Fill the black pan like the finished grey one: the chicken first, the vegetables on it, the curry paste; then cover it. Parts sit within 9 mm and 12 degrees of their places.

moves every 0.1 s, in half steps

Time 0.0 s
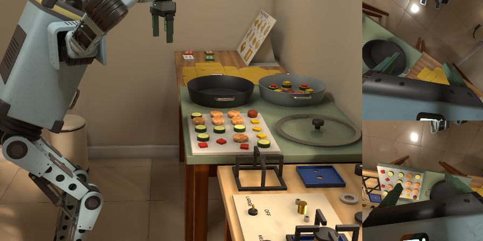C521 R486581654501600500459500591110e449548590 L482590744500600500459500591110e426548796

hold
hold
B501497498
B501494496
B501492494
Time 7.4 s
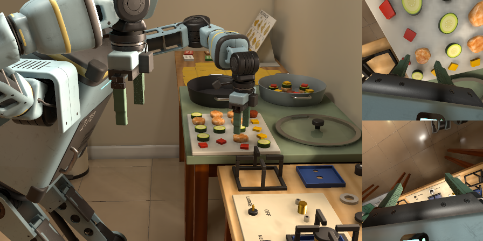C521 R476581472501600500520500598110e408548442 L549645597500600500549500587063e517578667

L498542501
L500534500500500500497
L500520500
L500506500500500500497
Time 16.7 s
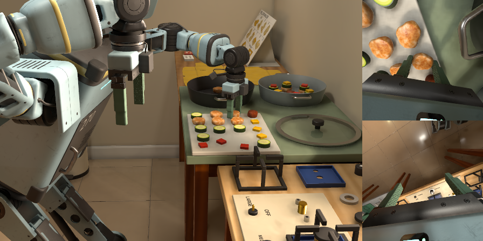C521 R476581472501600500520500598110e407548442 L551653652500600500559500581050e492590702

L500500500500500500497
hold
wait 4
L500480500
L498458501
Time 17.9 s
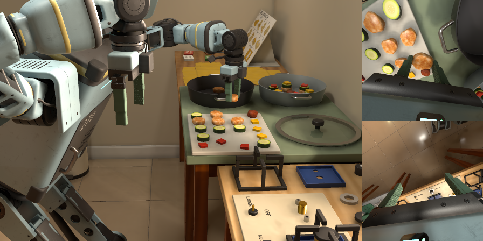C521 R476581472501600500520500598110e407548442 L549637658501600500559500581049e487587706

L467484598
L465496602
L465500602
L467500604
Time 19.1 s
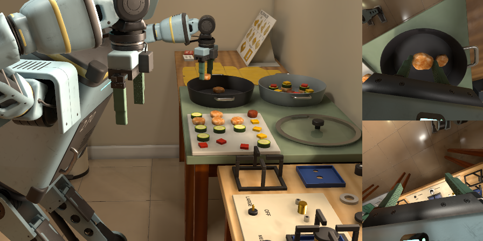C521 R476581472501600499520500598110e408549442 L528637720500600500559500581049e452593719

L494514519
hold
hold
hold
L502520499
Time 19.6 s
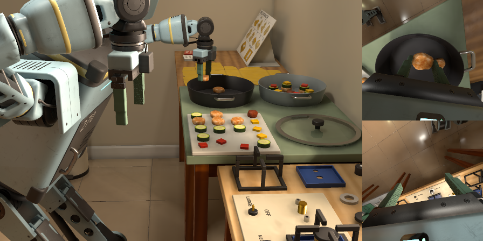C521 R476581472501600500520500598110e408549442 L528639723500600500559500581049e451594719

L502540499
L499556498
L499562498
L500552500
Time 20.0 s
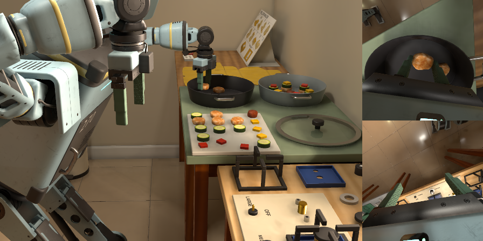C521 R476581472501600500520500598110e408549442 L528650722500600500559500581049e450594719

L501536502
L500520500
L500508500500500500510
hold
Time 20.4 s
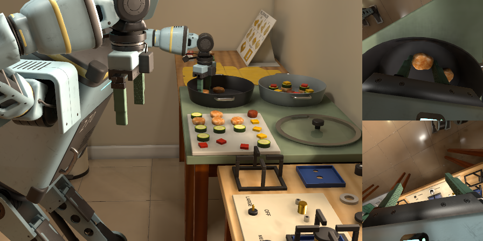C521 R476581472501600500520500598110e408549442 L528655723500600500559500581049e451594719

hold
hold
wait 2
L500480500
L499456498500500500497
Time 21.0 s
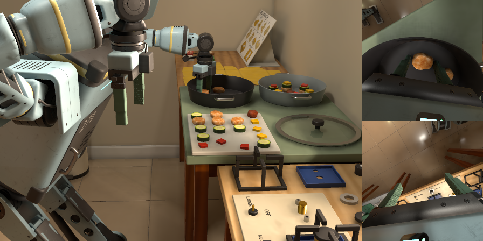C521 R476581472501600500520500598110e408549442 L528653723499600500559500581059e451594719

Re500498500 L501432487e497504500
L502422472500502500500
L506434441500504500500
L508458413500504500500
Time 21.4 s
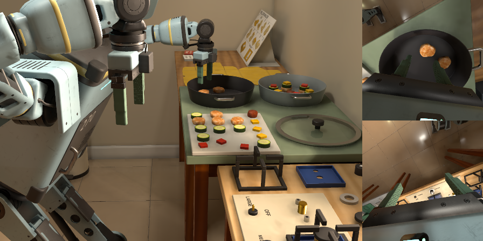C521 R476581472501600499520500598110e408548442 L528639716500600500560500580056e451594719

L511478396500504500500
L510494391500504500500
L510500389500504500500
L510502391500504500500
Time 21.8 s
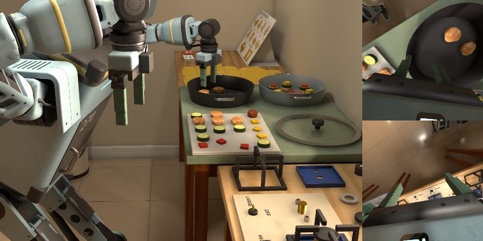C521 R476581472501600499520500598110e408548442 L530636693501600501562499578056e458592718

L512500390498506501500
L512500390
L512502390499504498500e563486481
Re499498498 L509508394499504498500e563482474
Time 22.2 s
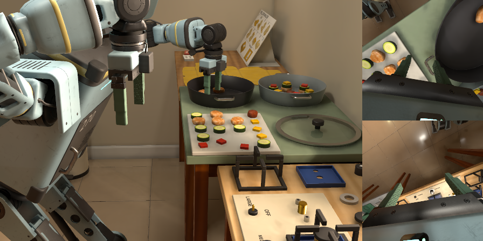C521 R476581472501600499520500598110e407548442 L532636669501600501565499576056e470590714

L509524404500504500500e562488472
L508540420500504500500e554496476
L505548449e534502482
L502542476
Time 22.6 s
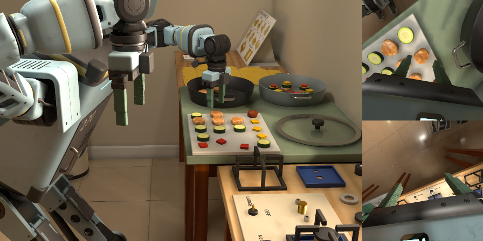C521 R476582472501600500520500598110e408548442 L534644652501600501566499575056e481588709

L500526493
hold
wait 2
L500500500
L500502500
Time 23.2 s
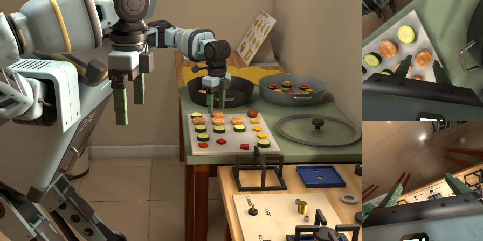C521 R476581472501600500520500598110e407548442 L534647651501600500566499575056e482589709

L501514502498502501500
L503526500498502501497
L503528500
L500522500500500500497
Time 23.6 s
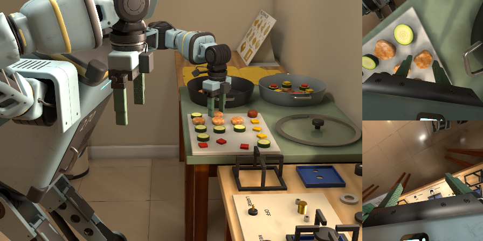C521 R476581472501600500520500598110e407548442 L534651651500600500567500574053e482590708

L500512500
L500504500500500500497
hold
L500500500500500500497
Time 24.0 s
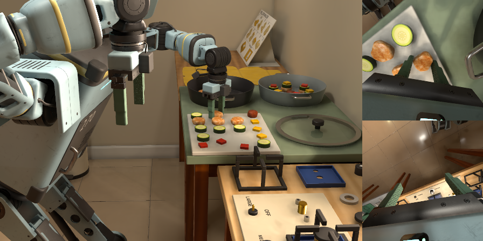C521 R476581472501600500520500598110e407548442 L534653651500600500567500574047e483590708

hold
L500500500500500500497
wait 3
L500478500
L500456503
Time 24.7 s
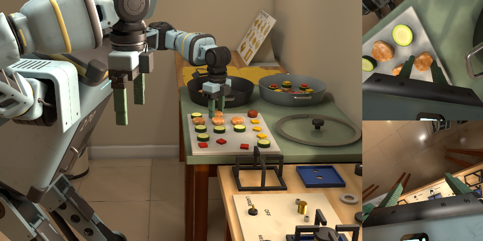C521 R476581472501600500520500598110e407548442 L534651651500600500567500574043e482590708

L498434514
L495424531
L492438563
L490464591
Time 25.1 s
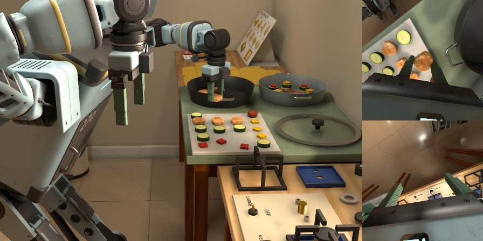C521 R476581472501600500520500598110e407548442 L533637658500600500567500574043e477588711

L488486605
L487496608
L486500609
L486500607
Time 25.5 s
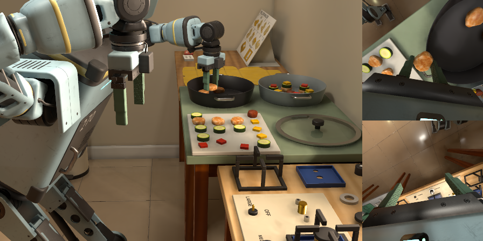C521 R476581472501600500520500598110e407548442 L531635682500600499567500574043e462591717

L485504602
Re502500499 L487508594e461514508
L492516570
L496522542
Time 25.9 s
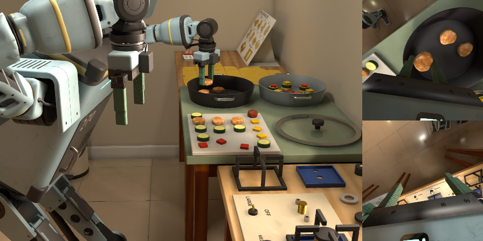C521 R476581472501600500520500598110e408548442 L528637701500600499567500574043e454593719

L497516520
hold
L500500500
hold
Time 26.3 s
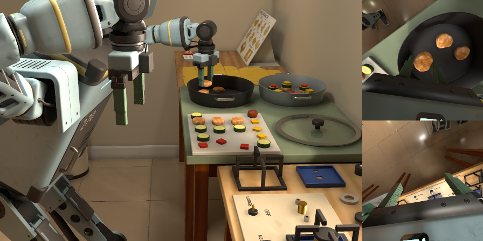C521 R476581472501600500520500598110e408548442 L528639704500600500567500574043e452594719

L502504499
L500520497
L499538498
L499554498
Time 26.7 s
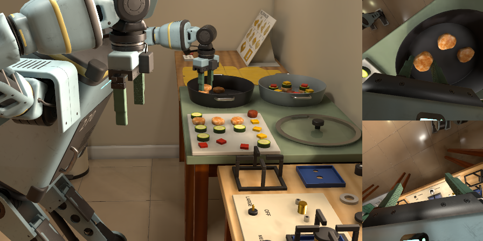C521 R476581472501600500520500598110e408548442 L528645703500600500567500574043e452594719

L499562498
L500552500
L500536500
L500518500
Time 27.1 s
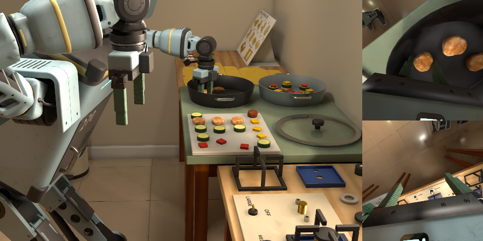C521 R476581472501600500520500598110e408548442 L528655703500600500567500574043e452594719

L500508500500500500510
hold
L500500500
hold
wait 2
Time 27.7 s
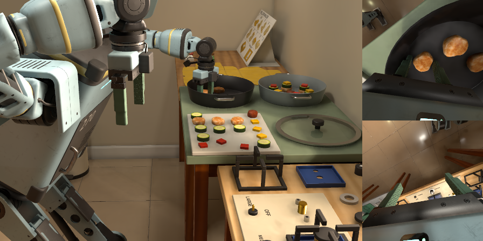C521 R476581472501600500520500598110e408548442 L528655703500600500567500574053e452594719

L500480500
L499458498500500500504
L500436490
L502424476
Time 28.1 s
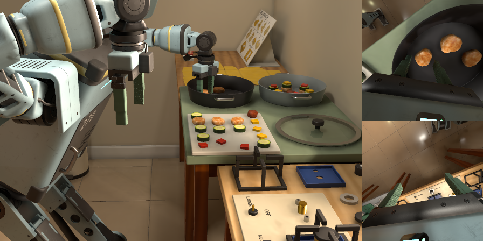C521 R476581472501600500520500598110e408548442 L528647702500600500567500574057e452593719

L507432448
L510452421
L511476403
L511492396
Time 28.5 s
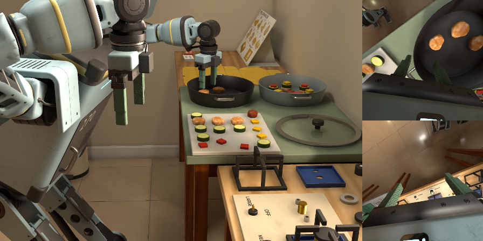C521 R476581472501600499520500598110e408548442 L529636687500600500567500574057e459591718

L511500393
L512502395
L512502395500500500500
Re498500501 L511504396e569482469
